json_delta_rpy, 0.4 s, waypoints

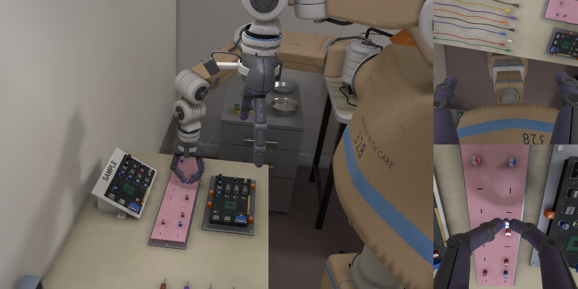R 428 -400 64, 1 0 -100, -98 21 -1, 5, tips 0 -11 146, 0 11 147. L 347 8 470, 0 0 -100, 0 -100 0, 126, tips 0 75 146, 0 -74 147. Base. Camera 493 626 848, -12 -83 -54, -99 11 6

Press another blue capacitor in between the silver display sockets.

{"right": {"position": {"x": -61.5, "y": 83.3, "z": -0.7}, "rotation": {"roll": 0.2, "pitch": 0.4, "yaw": 0.0}, "grip": 0.00, "thumb": {"thumb_x": 0.0, "thumb_y": 6.6, "thumb_z": -2.6}, "index": {"index_x": 0.0, "index_y": -9.9, "index_z": -3.7}}, "left": {"position": {"x": 0.2, "y": 0.4, "z": 0.0}}}
